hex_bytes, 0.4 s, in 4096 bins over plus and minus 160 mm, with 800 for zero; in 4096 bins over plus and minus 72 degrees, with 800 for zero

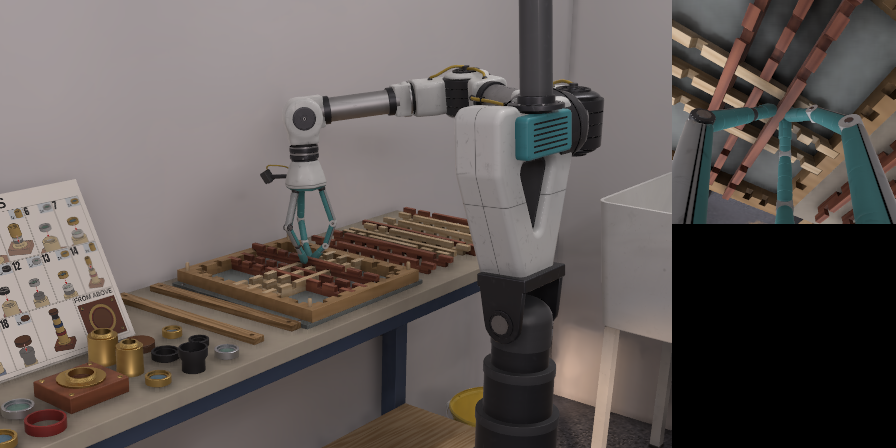R -52 641 2103, 5 100 -6, 64 1 77, 6, tips 0 -16 199, 4 4 199, -5 4 198. Base. Camera 689, 0 26 97, 100 0 0

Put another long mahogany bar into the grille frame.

8017F783D800800800FFF800800800800800800800800800800800800
